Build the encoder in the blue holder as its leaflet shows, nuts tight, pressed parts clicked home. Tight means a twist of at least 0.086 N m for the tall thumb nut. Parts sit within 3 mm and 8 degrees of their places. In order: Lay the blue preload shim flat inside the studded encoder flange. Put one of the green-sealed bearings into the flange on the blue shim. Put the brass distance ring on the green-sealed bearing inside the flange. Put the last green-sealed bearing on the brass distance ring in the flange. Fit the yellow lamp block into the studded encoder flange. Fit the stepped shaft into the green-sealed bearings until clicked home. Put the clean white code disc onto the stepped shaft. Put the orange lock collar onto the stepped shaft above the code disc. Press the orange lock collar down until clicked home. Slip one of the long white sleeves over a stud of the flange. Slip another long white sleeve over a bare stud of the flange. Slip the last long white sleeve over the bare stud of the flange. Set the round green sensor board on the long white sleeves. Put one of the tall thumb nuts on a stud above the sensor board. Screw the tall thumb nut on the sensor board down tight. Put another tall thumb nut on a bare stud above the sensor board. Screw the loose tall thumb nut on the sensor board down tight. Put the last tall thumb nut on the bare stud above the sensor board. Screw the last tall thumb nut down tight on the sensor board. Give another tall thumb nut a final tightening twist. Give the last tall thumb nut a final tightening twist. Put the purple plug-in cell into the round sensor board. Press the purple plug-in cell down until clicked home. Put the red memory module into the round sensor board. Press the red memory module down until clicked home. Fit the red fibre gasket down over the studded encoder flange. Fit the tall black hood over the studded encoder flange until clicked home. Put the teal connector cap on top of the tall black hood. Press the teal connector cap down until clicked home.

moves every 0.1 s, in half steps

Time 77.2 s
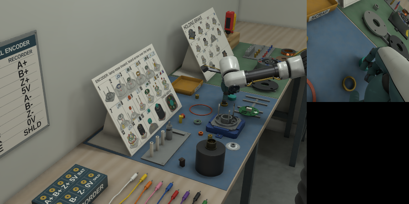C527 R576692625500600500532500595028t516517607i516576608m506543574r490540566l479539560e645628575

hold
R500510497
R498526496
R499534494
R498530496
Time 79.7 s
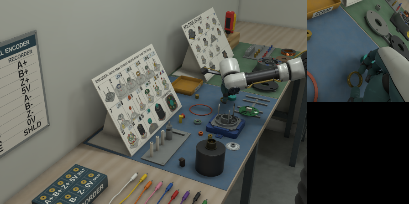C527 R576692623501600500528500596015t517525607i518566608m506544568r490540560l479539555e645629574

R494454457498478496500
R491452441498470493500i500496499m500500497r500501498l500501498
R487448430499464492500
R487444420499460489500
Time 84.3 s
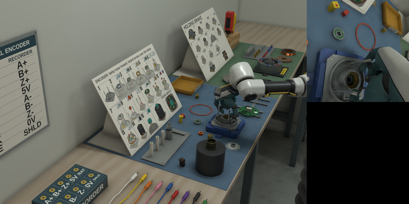C527 R570685577525597498448515584024t516520607i517574608m506544572r490540563l478539556e652641561

R500476497t500501500r500500502l501499504
R498460499r500500502l500500502
R498446499l500500502
R498444499
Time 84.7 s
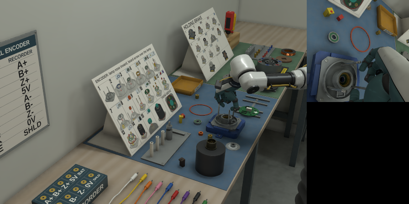C527 R570677577525597499448515584023t516520607i517574608m506544574r490541565l478539559e651636566

R500454497
R500470497
hold
hold
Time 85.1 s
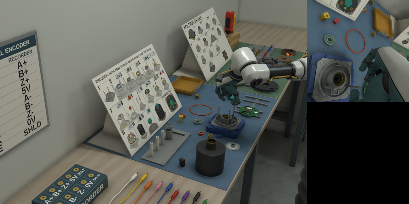C527 R570672578525597499448515584023t516520607i517574608m506544574r490541566l478539560e651630572

hold
hold
R497498497
R497500497
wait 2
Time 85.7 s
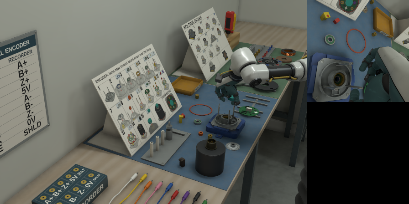C527 R570672578525597498448515584023t516520607i517574608m506544574r490541566l478539560e650631572

hold
Rt500499501i499501502
Rt501495508i498507510
Rt503484516i498519516
Rt501474515i499525513
Rt498474507i501519505
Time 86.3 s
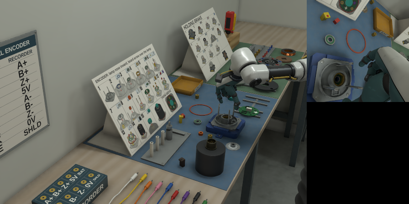C527 R570672578525597498448515584049t519505622i514594624m506544574r490541566l478539560e650631572

Rt498484501i501512499
Rt498492499
hold
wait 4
R498492496t500508502i500486502
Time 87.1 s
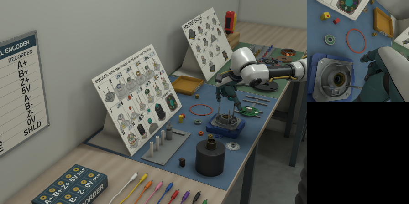C527 R570672578525597498448515584072t515488623i515606624m506544574r490541566l478539560e650631572

R498484496t500512502i500482502
R497478497t500514501i500484501
R494478498t500511500i500489500
R490480500500502503500t499509499i500489500
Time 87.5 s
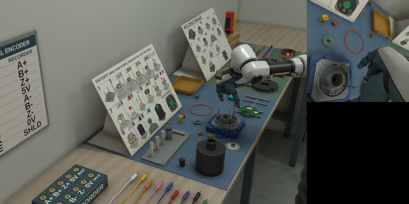C527 R570669578525597499448515584050t516501625i515587625m506544574r490541566l478539560e649628575

R483484502499504504500t499510500i500490500
R479488504501504506500t500511500i500495500
R476492504501504506500t500504500i500496499
R473498504502506507500t501516498i502483497m500500498r500500498l501500498
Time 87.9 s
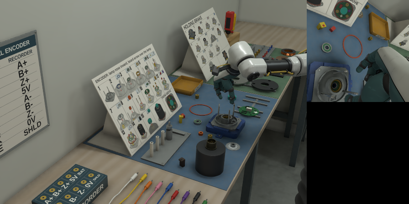C527 R566667579522598498450513585032t515514625i515577625m506544574r490541566l478539560e647629574

R468502505501506508500t500503500i500499500m500500501r500500501l501500500
R464508507502506510500t500503500i500500501m500500501r500500501
R460510509502508510500t500496500i499509501l500500501
R460516509501508511500t500498500
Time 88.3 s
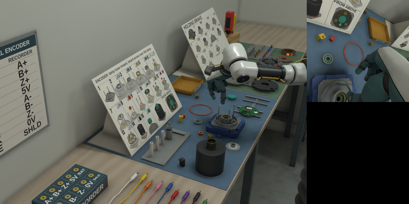C527 R559668581516599498453509588025t515518624i516573625m506544574r490541566l479539560e641637566

R458522510503508512500
R461530510504508511500
R463534508502508510500
R465534508502508510500
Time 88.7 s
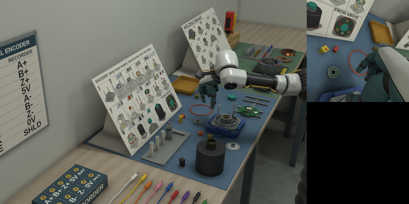C527 R550675583508600498458505591028t515517624i515576625m506544574r490541566l479539560e636643558

R467532506502506510500
R472530506502506510500
R478526505504504508500
R485524503502504507500
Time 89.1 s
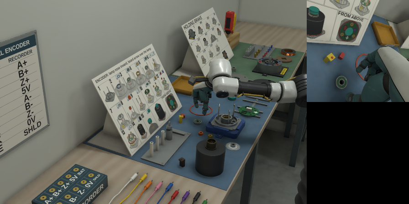C527 R544682585502600500462501592028t515517624i515576625m506544574r490541566l479539560e632646552

R490522500
R496518499
R498512499
R498504499
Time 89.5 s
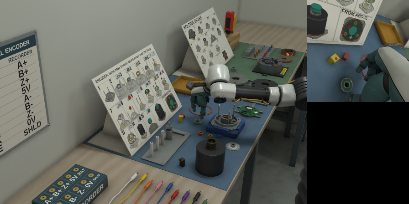C527 R542686585500600500463500593028t515517624i515576625m506544574r490541566l479539560e631647549

R501500498
hold
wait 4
R501496498
hold
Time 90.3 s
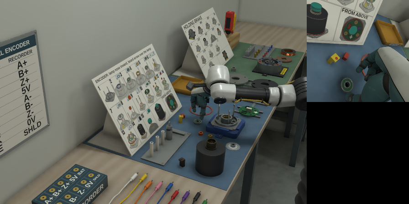C527 R542686585500600500463500593028t515517624i515576625m506544574r490541566l479539560e631647549

R501496498
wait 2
R501510498
R501524498500502500500
R503534497
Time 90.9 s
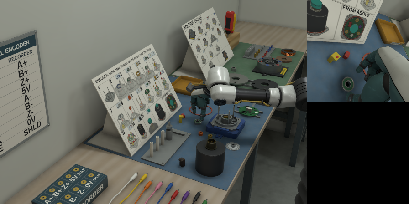C527 R542689585500600500463501593028t515517624i515576625m506544574r490541566l479539560e631648549

R501532498
R501526498502500501500
R501516498
hold
